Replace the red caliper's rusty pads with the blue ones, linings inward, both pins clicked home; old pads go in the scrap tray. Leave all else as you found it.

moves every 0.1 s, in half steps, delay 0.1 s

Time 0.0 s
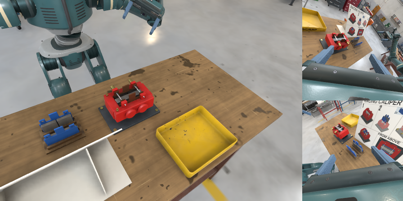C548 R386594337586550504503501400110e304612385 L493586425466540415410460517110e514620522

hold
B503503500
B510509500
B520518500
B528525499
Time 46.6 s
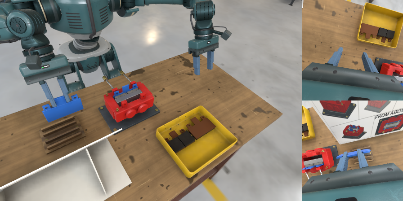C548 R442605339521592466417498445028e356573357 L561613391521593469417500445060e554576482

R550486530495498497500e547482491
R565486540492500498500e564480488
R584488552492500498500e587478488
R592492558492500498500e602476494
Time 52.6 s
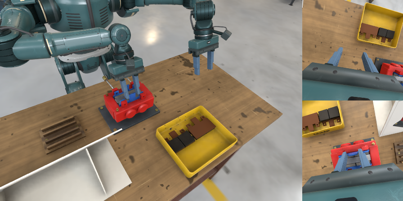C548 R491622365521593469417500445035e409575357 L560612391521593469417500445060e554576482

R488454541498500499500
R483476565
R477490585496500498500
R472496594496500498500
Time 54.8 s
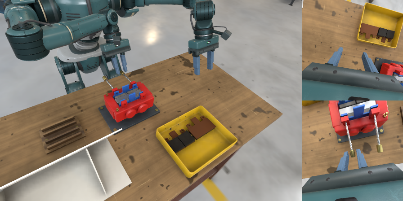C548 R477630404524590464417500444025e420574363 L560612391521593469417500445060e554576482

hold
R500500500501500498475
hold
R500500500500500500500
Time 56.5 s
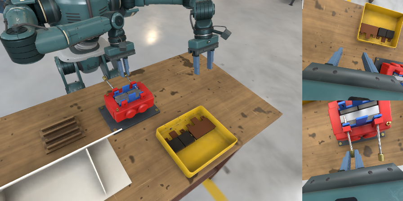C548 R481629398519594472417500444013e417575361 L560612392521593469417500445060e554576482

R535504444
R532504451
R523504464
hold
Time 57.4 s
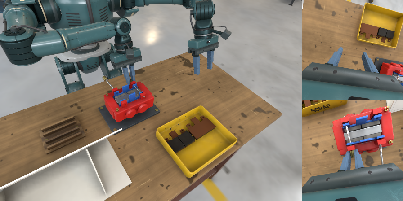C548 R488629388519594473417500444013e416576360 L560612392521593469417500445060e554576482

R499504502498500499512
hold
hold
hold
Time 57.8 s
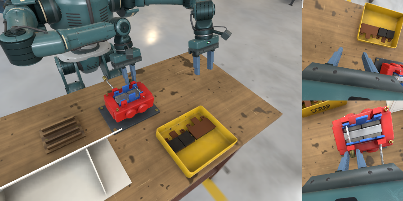C548 R488629388519594472417500444025e416576360 L560612391521593469417500445060e554576482

R499496502500500500503
R499476502
R496456503
R479450505498500499500
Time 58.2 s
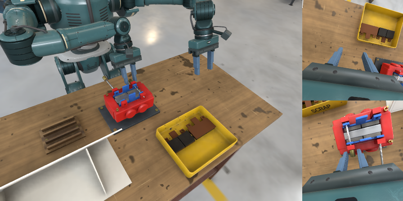C548 R487628389519594472417500444028e416575360 L560612391521593469417500445060e554576482

R458458508496500498500
R431476512493500496500
R411492515493500496500
R403502518493500496500e442488482
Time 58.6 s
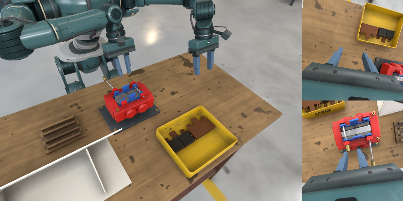C548 R479619390521593469417500444028e410570359 L560612391521593469416500445060e554576482

R410508517493500496500
R438520511495502497500
R466530505
R486524502
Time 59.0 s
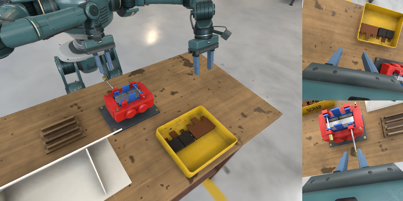C548 R462621393524590465417500444028e400569356 L560612391521593469416500445060e554576482

hold
hold
R500502500
hold
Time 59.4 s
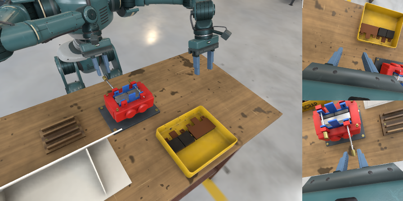C548 R460624394524590465417500445028e400571355 L560612391521593469417500445060e554576482

hold
hold
R500514500500498500497
R500530500
R498536499
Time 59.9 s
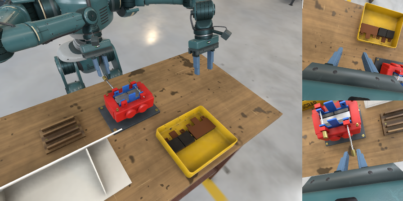C548 R460626394524591465417500444025e400571355 L560612391521593469417500445060e554576482

R500532500
R500520500
R500508500
hold
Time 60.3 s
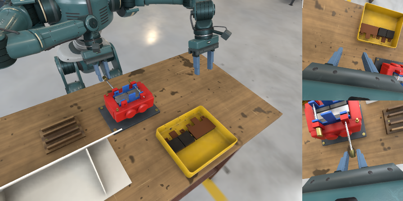C548 R460631393524591465417500444025e400575355 L560612391521593469417500445060e554576482

hold
R500500500500500500475
hold
hold
hold
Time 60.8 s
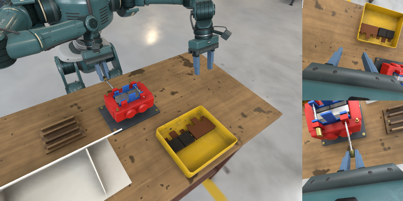C548 R460631393524591465417500444014e400575355 L560612391521593469417500445060e554576482

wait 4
R501496498504500502500
R504494497507500504500
R504492497509500505500
R505490496508500506500
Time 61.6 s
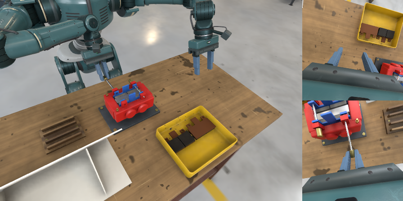C548 R460631393523592467417500444013e399575354 L560612391521593469417500445060e554576482

R511492483506500505500
R520496470505500503500
R525500459
R528500458500500500500
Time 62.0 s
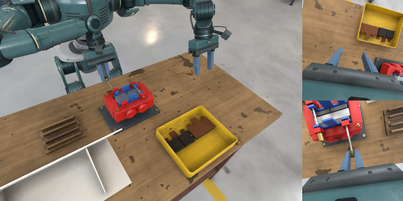C548 R462629390519594472417500444013e397575354 L560612391521593469417500445060e554576482

R530500455
R533500449
R533500447e497494501
R530502455
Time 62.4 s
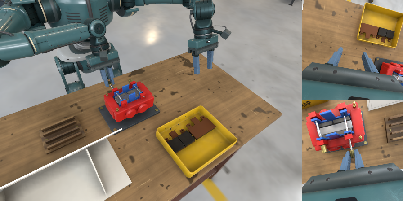C548 R467629382518594473417500444013e396576354 L560612392521593469417500445060e554576482

R521502468
R513502480
hold
hold
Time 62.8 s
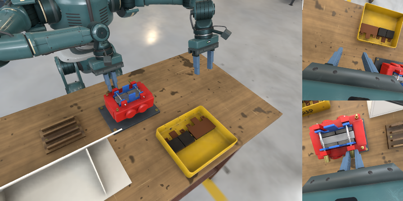C548 R471629377519594473417500444013e396575354 L560612392521593469417500445060e554576482

R503502495
R500502500
hold
R499502502498500499511
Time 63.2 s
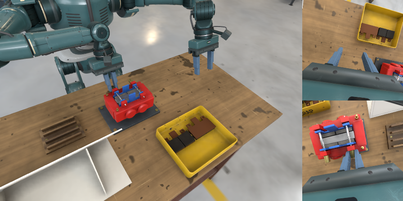C548 R471629377519594472417500444013e396575354 L560612391521593469417500445060e554576482

hold
hold
hold
R500496500
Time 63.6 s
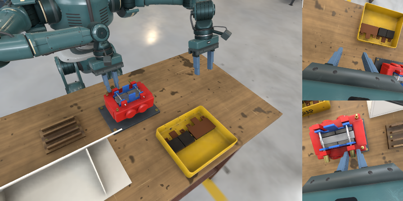C548 R471630377519594472417500444024e396575354 L560612391521593469417500445060e554576482

R499478502
R496454503
R492428507
R485412512500502500540
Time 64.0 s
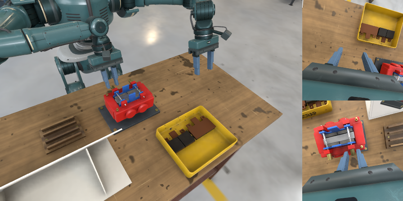C548 R470623378519594472417500444024e396573354 L560612391521593469417500445060e554576482

R477406515502502501540
R471412517502500501540
R473430513502500501536
R481452511
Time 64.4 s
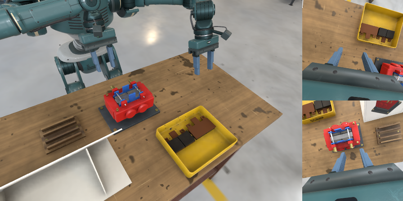C548 R465605381519594472417500444048e393564355 L560612391521593469417500445060e554576482

R490474506
R496490503
hold
hold
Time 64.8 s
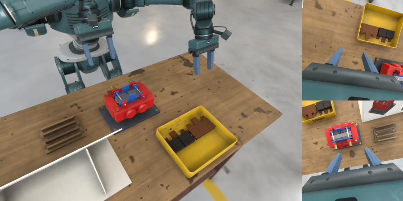C548 R463600382519594472417500445070e392561356 L560612391521593469417500445060e554576482

hold
hold
R500500500
hold
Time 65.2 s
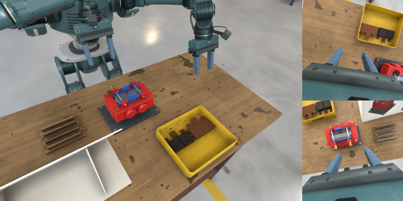C548 R463600382518594473417500445070e392561356 L560612391521593469417500445060e554576482

hold
hold
hold
hold
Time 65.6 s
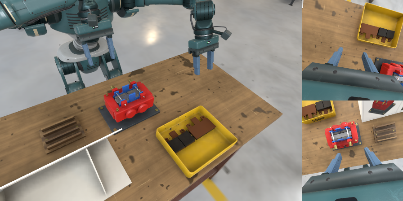C548 R463600382518594473417500445070e392561356 L560612391521593469417500445060e554576482

done
